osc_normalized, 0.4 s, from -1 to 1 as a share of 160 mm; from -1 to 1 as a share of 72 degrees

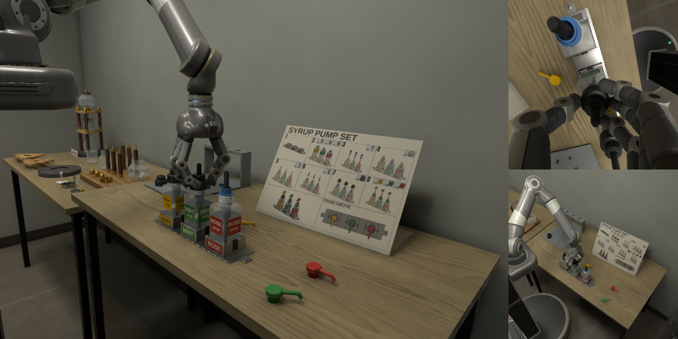R 421 -112 157, -1 0 -100, -99 15 1, 41, tips 0 -30 176, 30 16 176, 0 34 179, -30 17 176. Base. Camera 88 -882 381, 52 82 -23, 85 -53 3

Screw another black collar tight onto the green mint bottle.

[0.001, 0.005, -0.003, -0.004, -0.001, 0.254, 0.21, 0.000, -0.064, -0.002, 0.000, 0.128, 0.012, 0.000, 0.074, -0.004, 0.000, 0.107, 0.012, 0.000, 0.000, 0.000]
